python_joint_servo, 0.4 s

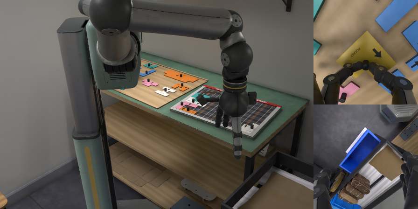R joints 2 126 -5 114 -71 32 27, 382 -499 340, 0 0 -100, 0 100 0, 126, tips 0 -75 145, 23 74 147, 0 74 147, -23 74 147. L joints 85 132 -118 101 -58 -2 -39, 46 660 38, 0 0 -100, 10 99 0, 7, tips 0 13 144, 23 -97 134, 0 -12 146, -23 -97 134. Torso joints 801. Base. Camera 179 -1270 873, 0 88 -48, 100 -3 -5
right.servo_j([0.042, 2.200, -0.096, 1.994, -1.244, 0.551, 0.471])
right.gripper.move(0.126)
right.move_thumb(0.000, -0.075, 0.145)
right.move_index(0.023, 0.074, 0.147)
right.move_middle(0.000, 0.074, 0.147)
right.move_ring(-0.023, 0.074, 0.147)
left.servo_j([1.487, 2.306, -2.066, 1.757, -1.010, -0.043, -0.677])
left.gripper.move(0.007)
left.move_thumb(0.000, 0.013, 0.144)
left.move_index(0.023, -0.097, 0.134)
left.move_middle(0.000, -0.012, 0.146)
left.move_ring(-0.023, -0.097, 0.134)
torso.move(0.801)
base.move(0.000, 0.000, 0.000)

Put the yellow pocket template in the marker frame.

right.servo_j([0.042, 2.202, -0.095, 1.993, -1.245, 0.552, 0.470])
left.servo_j([1.439, 2.346, -1.951, 1.811, -1.086, -0.018, -0.659])
left.gripper.move(0.000)
left.move_thumb(0.000, -0.007, 0.133)
left.move_index(0.023, -0.087, 0.140)
left.move_middle(0.000, 0.020, 0.127)
left.move_ring(-0.023, -0.088, 0.140)
